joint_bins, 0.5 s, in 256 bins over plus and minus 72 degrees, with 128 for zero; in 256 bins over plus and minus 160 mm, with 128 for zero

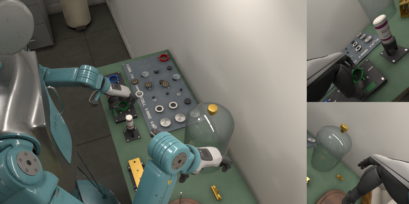R joints 36 32 -7 125 32 -109 25, 478 -284 218, 0 0 -100, 100 0 0, 96, tips 15 -12 123, 21 106 124, 4 106 125. L joints -1 25 -29 132 -4 -82 37, 359 166 18, 0 0 -100, -100 3 0, 23, tips 16 -20 107, 17 -72 107, 6 -45 63. Torso joints 324. Base. Camera 261 -584 955, 18 61 -77, 94 -33 -4

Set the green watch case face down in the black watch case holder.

128 128 128 128 128 128 128 255 128 128 128 128 128 128 128 128 128 127 128 128 125 127 131 128 21 128 128 128 128 128 128 128 128 128 128 128 128 128
